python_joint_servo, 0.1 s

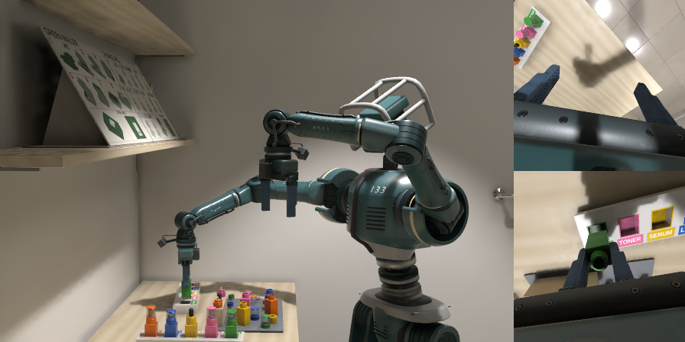R joints 94 67 -114 73 -83 72 30, 473 -507 961, -1 -1 -100, -43 -90 1, 30. L joints 131 23 -112 76 127 -97 47, 489 130 1289, 0 0 -100, 0 100 0, 110. Torso joints 488. Base. Camera 1217 1366 1485, -48 -88 -7, -88 48 0
right.servo_j([1.637, 1.164, -1.989, 1.266, -1.443, 1.249, 0.521])
right.gripper.move(0.030)
left.servo_j([2.294, 0.409, -1.956, 1.320, 2.216, -1.685, 0.818])
left.gripper.move(0.110)
torso.move(0.488)
base.move(0.000, 0.000, 0.000)

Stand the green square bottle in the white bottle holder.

right.servo_j([1.611, 1.140, -1.987, 1.224, -1.430, 1.232, 0.494])
right.gripper.move(0.026)
left.servo_j([2.294, 0.410, -1.956, 1.321, 2.216, -1.685, 0.818])
